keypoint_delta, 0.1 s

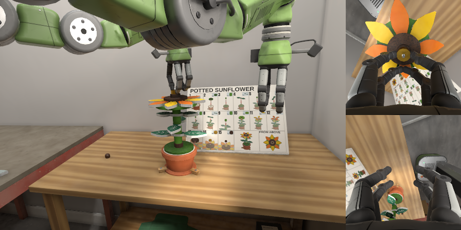R 239 123 505, 0 100 0, -48 0 -88, 49, tips 18 -33 147, 18 32 147, -18 32 146, -18 -32 147. L 17 100 721, 0 100 0, -37 0 93, 22, tips 19 19 146, 18 -19 146, -18 -5 141, -18 5 141. Base. Camera 402, -2 26 97, 100 7 0

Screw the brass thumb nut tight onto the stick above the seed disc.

R500500500t500500500i500501500m500500500r500500500 L501500491518500487480500512t500478491i500531486m500515492r500486492 B500500500
